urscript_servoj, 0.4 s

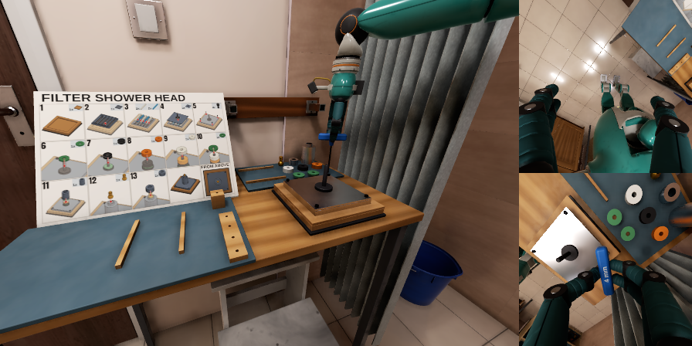R joints -29 95 38 95 98 -85 72, 321 -591 159, 3 1 -100, 30 -95 0, 10, tips 0 -14 145, 12 13 146, -12 15 146. L joints 122 78 -66 115 -53 101 -16, 342 184 389, 0 -7 -100, 4 -100 7, 126, tips 0 75 145, 12 -74 147, -12 -74 147. Torso joints 465. Base. Head -52 22. Camera 165 -73 251, 58 -73 -37, -78 -62 0
servoj([-0.5030, 1.6572, 0.6594, 1.6513, 1.7086, -1.4850, 1.2623]) # right
rq_move(234) # right
set_thumb([0.000, -0.014, 0.145]) # right
set_index([0.012, 0.013, 0.146]) # right
set_middle([-0.012, 0.015, 0.146]) # right
servoj([2.1242, 1.3674, -1.1589, 2.0146, -0.9204, 1.7668, -0.2853]) # left
rq_move(0) # left
set_thumb([0.000, 0.075, 0.145]) # left
set_index([0.012, -0.074, 0.147]) # left
set_middle([-0.012, -0.074, 0.147]) # left
set_torso([0.465])
set_base([0.000, 0.000, 0.0000])
set_head([-0.9001, 0.3827])

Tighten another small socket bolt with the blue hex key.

servoj([-0.4547, 1.6353, 0.6461, 1.6612, 1.6924, -1.5272, 0.3591]) # right
rq_move(255) # right
set_thumb([0.000, 0.006, 0.136]) # right
set_index([0.012, 0.000, 0.141]) # right
set_middle([-0.012, -0.004, 0.138]) # right
servoj([2.1276, 1.3689, -1.1569, 2.0142, -0.9192, 1.7693, -0.2844]) # left
set_base([0.000, 0.000, -0.0001])
